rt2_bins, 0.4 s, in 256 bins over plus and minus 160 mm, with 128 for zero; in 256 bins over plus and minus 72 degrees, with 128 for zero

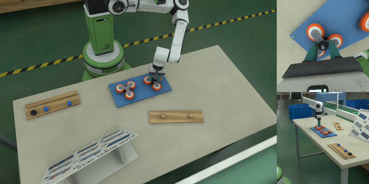R 627 152 61, 0 0 -100, -41 -91 0, 40. Base. Camera 1209 -295 1041, -45 27 -85, 39 92 8

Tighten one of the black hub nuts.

0 128 128 128 128 128 200 148 128 128 128
